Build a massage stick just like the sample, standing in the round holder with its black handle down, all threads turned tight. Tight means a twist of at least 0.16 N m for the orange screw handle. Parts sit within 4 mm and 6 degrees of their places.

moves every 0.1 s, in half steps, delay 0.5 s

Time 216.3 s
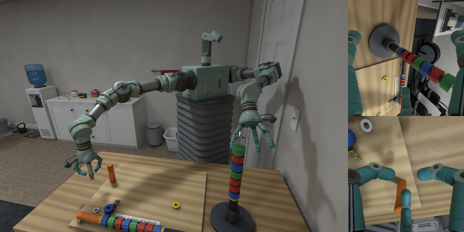C520 R394636423500600500448500585038t500473633i524514633m477513633e429550473 L575593402492578437541445427142t500582647i571459647m429459647e627532483

hold
B499497505
B494493519
B487486538
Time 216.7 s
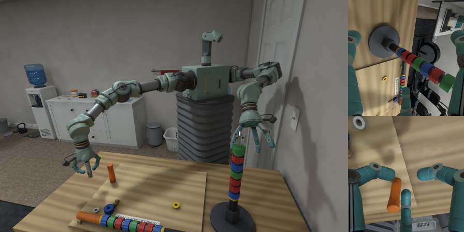C520 R392635425500600500447500585038t500473633i524514633m477513633e428550473 L575593401492578437541445427142t500582647i571459647m429459647e627533483

R493506496500500500500 B482480554
R489506498 B480477560
B481479555
B486484540
B493492520
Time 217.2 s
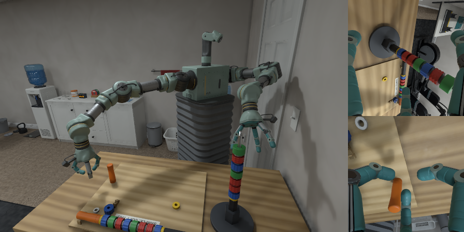C520 R393635423500600501445499584038t500473633i524514633m477513633e428550472 L577593402493578437543445428142t500582647i571459647m429459647e627532485

R507500492
hold
R511496497
hold
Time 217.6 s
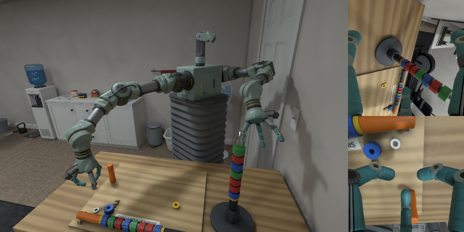C520 R404636401500600500432500573038t500473633i524514633m477513633e432550455 L589593412504577437554445436142t500582647i571459647m429459647e625532503

hold
hold
hold
hold
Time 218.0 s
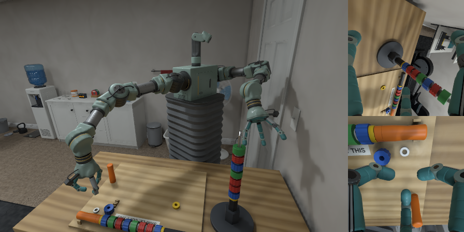C520 R407636398500600501431499572038t500473633i524514633m477513633e432549455 L591594413505578437555445437142t500582647i571459647m429459647e626533504

hold
hold
R499504495
hold
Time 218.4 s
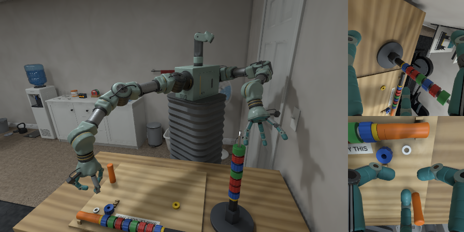C520 R407635399499600500431500572038t500473633i524514633m477513633e432549455 L591593413505578437555445437142t500582647i571459647m429459647e625532504

hold
R494508494 L499504495 B500500500
R497516494e485498517 L500516496e513504510
R499532495e485516517 L502532497e513520510
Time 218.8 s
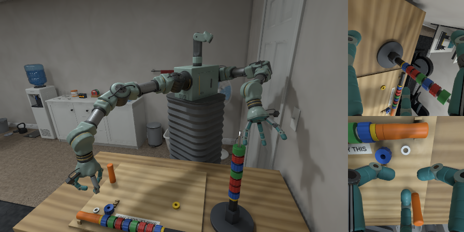C520 R408635399500600500431499572038t500473633i524514633m477513633e431549455 L592593413505578437555445437142t500582647i571459647m429459647e626532504

R500552496e485538517 L502554497e513542510
R499568495e487552514 L500568496e512556507
R497576494e491554511 L501574494e510560506
R496574495e491554511 L499572495e510558506
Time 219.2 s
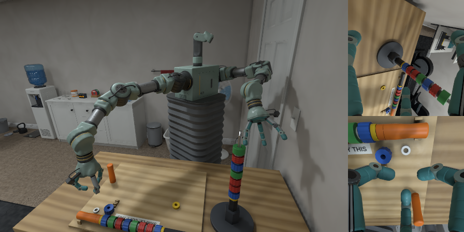C520 R407636399500600500431500572038t500473633i524514633m477513633e432549455 L591593413505578437555445437142t500582647i571459647m429459647e626532504

R496572495e491552511 L500568496e510556506
R496564495e486548515 L500562496e511552509
R497552494e483544520 L500550496e511544509
hold
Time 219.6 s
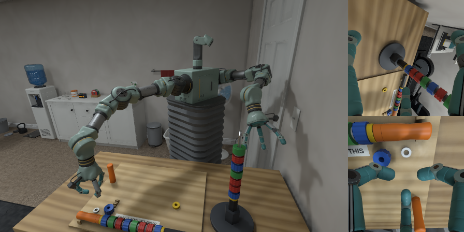C520 R408643399500600500431499572038t500473633i524514633m477513633e432558455 L592602413505578437555445437142t500582647i571459647m429459647e626541504

hold
R498506496
hold
hold
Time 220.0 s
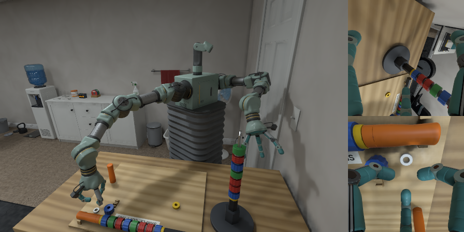C520 R408654399500600500431500572038t500473633i524514633m477513633e432567455 L591612413505578437555445437142t500582647i571459647m429459647e626551504

hold
hold
R496524491
R495540488
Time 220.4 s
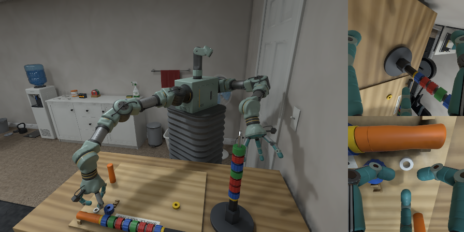C520 R408656399500600500431500572038t500473633i524514633m477513633e431570456 L591614413505577437555445437142t500582647i571459647m429459647e626553504

R495550488
R496548491500500500500
R497536494
R496526495
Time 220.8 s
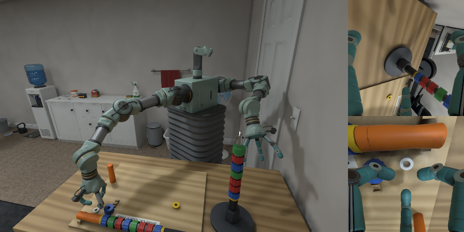C520 R408656399500600500431500572038t500473633i524514633m477513633e431570456 L592614413505578437555445437142t500582647i571459647m429459647e626553504

hold
hold
hold
Rt500504500i496498500m504498500
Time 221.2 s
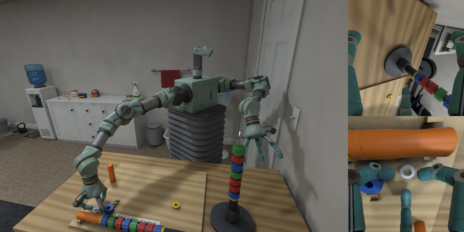C520 R408662398500600500431500572038t500473633i524514633m477513633e434573452 L591614413505578437555445437142t500582647i571459647m429459647e626553504

Rt500505500i496497500
Ri496497500m505497500
Rt500503500i497498500
Rt500500499i497499499m503498499
Rt500503498i494497497m505497497
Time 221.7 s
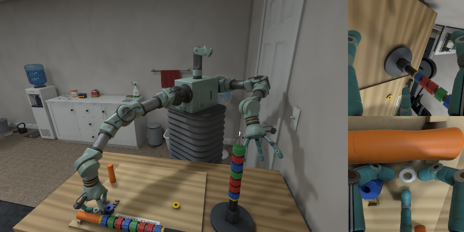C520 R408664398500600500431500572038t500473633i524514633m477513633e435575451 L591614413505578437555445437142t500582647i571459647m429459647e626553504

R496506495t500503498
R491506499t500504498i496496497m504498497
R486506504t500505498m503498499
R482504508t500504499i497495498m501499500
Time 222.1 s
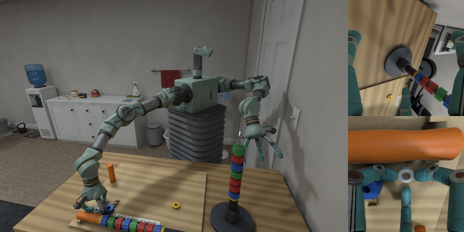C520 R408664398500600500431500572028t500478633i519511633m482511633e435575451 L591614413505578437555445437142t500582647i571459647m429459647e626553504

R480504511t500503499i498495499m500500501
R480504511t500502499i499495499m498501501
R482506511i499497499
R487506506t500501500i499499499m500501500
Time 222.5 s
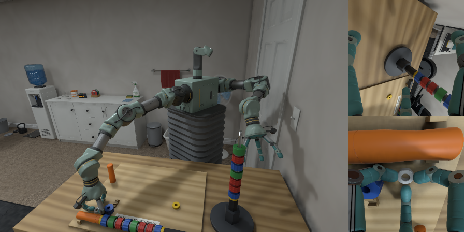C520 R407665398500600500431500572022t500478632i516512632m487508630e435574452 L591614413505578437555445437142t500582647i571459647m429459647e626553504

Rt500499500i500501500m500500499
Rt500498500i501502500m499500500
Rt500496500i503502500m497501500
Rt500496500i504502500m497502500
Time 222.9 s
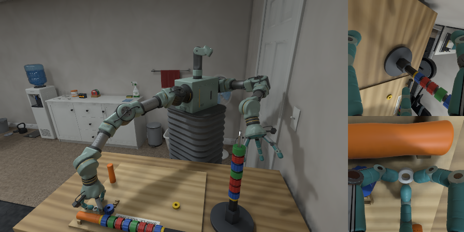C520 R405664401500600500431500572023t500478633i517511633m487508630e434573453 L591614413505578437555445437142t500582647i571459647m429459647e626553504

Rt500498500m494503501
Ri502500500m495503502
Rt500501500m496503502
Ri501499500
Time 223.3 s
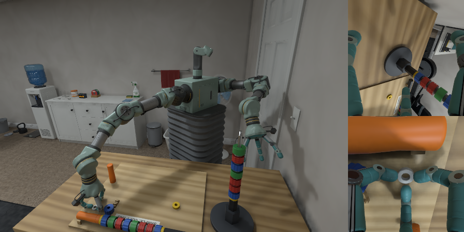C520 R404665402500600500431500572025t500477633i518512633m486508630e433573453 L591614413505578437555445437142t500582647i571459647m429459647e626553504

R495504493m498501501
R494502487
R490502481
R492502482
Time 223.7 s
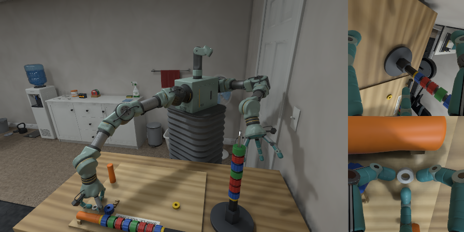C520 R404665402500600500431500572033t500474633i521513633m480511631e433573453 L591614413505578437555445437142t500582647i571459647m429459647e626553504

hold
hold
hold
hold
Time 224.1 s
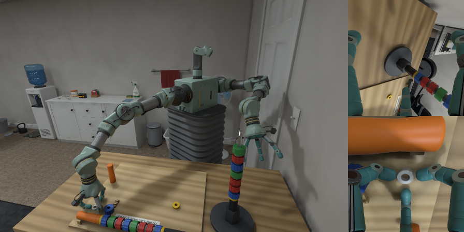C520 R404664401500600500431500572034t500475633i522513633m478512632e434573453 L591614413505578437555445437142t500582647i571459647m429459647e626553504

hold
hold
R491506495
hold
R490506497
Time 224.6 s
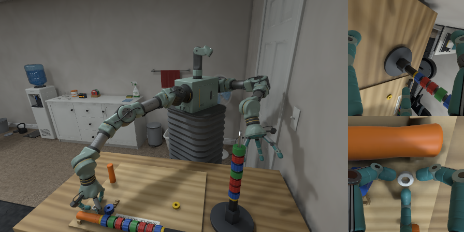C520 R403664400500600500431500572034t500475633i522513633m478512633e435575452 L591614413505578437555445437142t500582647i571459647m429459647e626553504

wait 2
R499506495
R501508494t500505500i496498500m504498500
R502510492
R500510493t500505500i495497500m504498500
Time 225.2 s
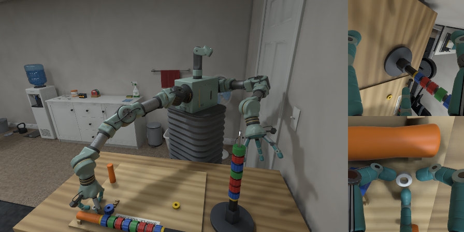C520 R403664400500600500431500572034t500475633i522513633m478512633e435575451 L591614413505578437555445437142t500582647i571459647m429459647e626553504

R497510494t500504500i495497500m504498500
Ri495497500m504498500
Rt500501500i499500500m502499500
Rt500500498i497498498m503499498
Rt500502497i495497496m505497496
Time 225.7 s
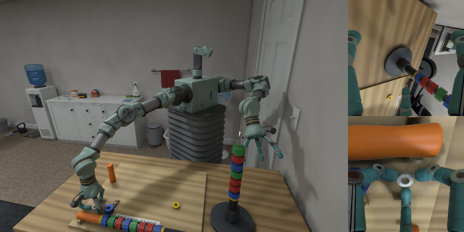C520 R403665400500600500431500572028t500478633i519511633m481511633e435575452 L591614413505578437555445437142t500582647i571459647m429459647e626553504

Ri494497496
R497504494
R497494494i495498498e487478511 L501492494e509482508
R497478494e487462511 L501476494e509466508
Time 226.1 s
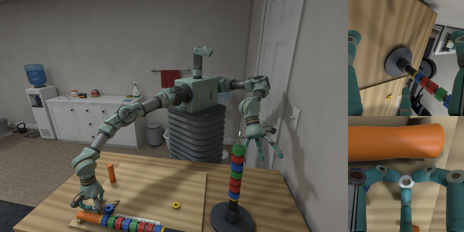C520 R404665400500600500431500572022t500481633i516509633m483510633e436576451 L592614413505578437555445437142t500582647i571459647m429459647e626553504

R494458494e486442513 L501454494e509446508
R494440494e484426516 L500436496e511430509
R496436495e484422516 L500434496e511428509
R497440494e485424514 L500438496e511430509
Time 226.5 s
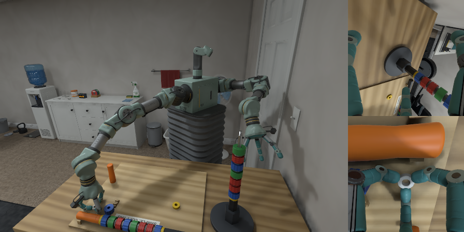C520 R404665400500600500431500572021t500481631i516509632m484509632e436576451 L591614413505578437555445437142t500582647i571459647m429459647e626553504

R497446494e489428512 L500446496e509434508
R496450495e490430510 L500446496e510434506
R496452495e491432508 L500450496e510436506
R496462495e494440506 L499460495e510444506
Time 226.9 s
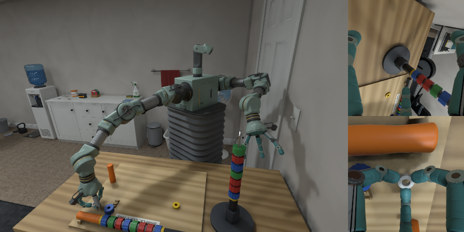C520 R403658400500600500431500572021t500481631i516509632m484509632e435568452 L592607413505578437555445437142t500582647i571459647m429459647e626545504

Re494456506 L499476495
hold
hold
R495504493
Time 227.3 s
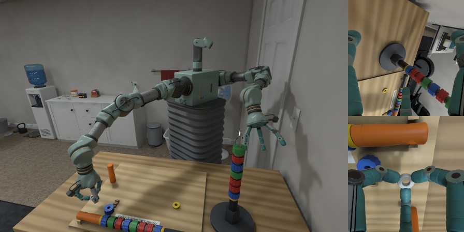C520 R404648400500600500431500572021t500481631i516509632m484509632e435559452 L592598413505578437555445437142t500582647i571459647m429459647e626536504

hold
R495502493
hold
R504492493501500498500
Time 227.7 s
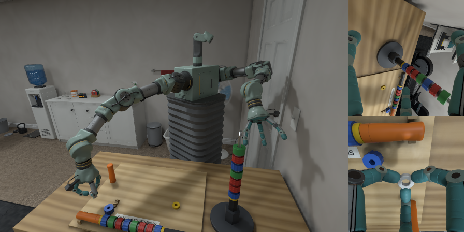C520 R404644400500600500431500572021t500481631i516509632m484509632e436555451 L591593413505578437555445437142t500582647i571459647m429459647e626532504

R517470491
R543444490501502498500
R571424486501506498500
R599412481500510500500
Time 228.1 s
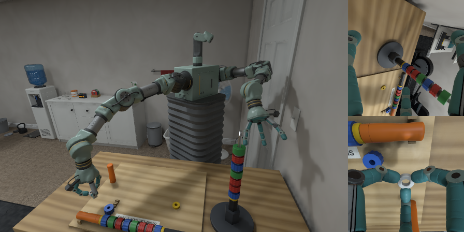C520 R404644400500600500431500572021t500481631i516509632m484509632e436555451 L591593413505578437555445437142t500582647i571459647m429459647e626532504

R614408476500514500500t500502500i495497497
R621410475499514502500 L501502494
R622414476500516500500
R623416479500516500500
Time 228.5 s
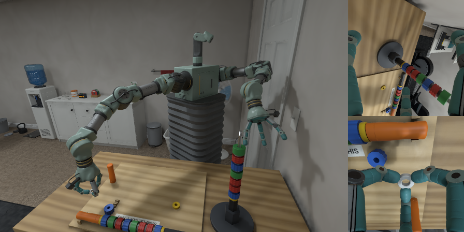C520 R406641400500600501431500572021t500481631i516509632m484509632e433552453 L591593413505578437555445437142t500582647i571459647m429459647e626532504

R626416478500516500500
R628418479500516500500
R629418478500516500500
R628418479501516498500
